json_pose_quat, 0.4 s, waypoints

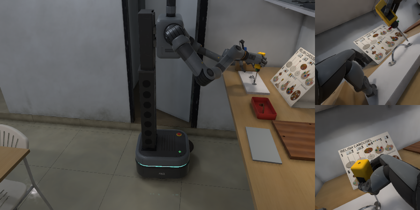R 669 -54 192, 57 61 -55, 76 -64 8, 36, tips 23 18 124, 26 71 125, 6 69 123, -14 67 121. L 689 179 57, 52 -37 -77, -63 44 -64, 69, tips 17 -3 121, 27 -89 125, 6 -89 125, -13 -40 66. Base. Camera 49 -1632 702, -5 88 -48, 100 5 -1
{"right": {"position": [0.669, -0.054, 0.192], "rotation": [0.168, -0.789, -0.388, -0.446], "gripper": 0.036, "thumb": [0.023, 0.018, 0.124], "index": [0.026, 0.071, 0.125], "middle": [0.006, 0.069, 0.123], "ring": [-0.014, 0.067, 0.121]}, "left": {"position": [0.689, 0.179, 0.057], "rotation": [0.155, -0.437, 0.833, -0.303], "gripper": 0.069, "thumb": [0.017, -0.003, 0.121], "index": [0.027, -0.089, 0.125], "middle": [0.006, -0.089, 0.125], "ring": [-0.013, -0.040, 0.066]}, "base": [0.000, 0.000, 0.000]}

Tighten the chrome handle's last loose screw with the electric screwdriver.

{"right": {"position": [0.670, -0.053, 0.196], "gripper": 0.021, "thumb": [0.024, 0.047, 0.116], "index": [0.024, 0.053, 0.120], "middle": [0.006, 0.061, 0.120], "ring": [-0.015, 0.064, 0.120]}, "left": {"position": [0.688, 0.180, 0.053], "rotation": [0.156, -0.437, 0.832, -0.304], "gripper": 0.075, "thumb": [0.016, 0.003, 0.120]}}
